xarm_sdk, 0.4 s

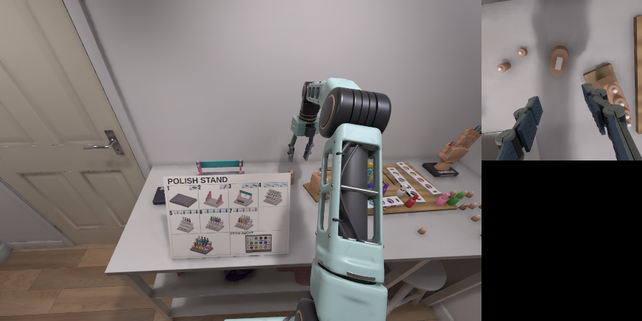R 651 -143 184, -1 -1 -100, 15 -99 1, 59. Base. Head -2 40. Camera 5 131 713, 76 -3 -65, -3 -100 0
arm.set_servo_cartesian([651.2, -143.2, 184.1, 179.6, 0.5, 8.4])
arm.set_gripper_position(363)
base.move(0.0, 0.0, 0.0)
head.move(-2.0, 40.3)

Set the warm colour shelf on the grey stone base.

arm.set_servo_cartesian([651.2, -142.8, 184.2, 179.5, 0.5, 8.4])
base.move(0.0, -63.4, 0.0)
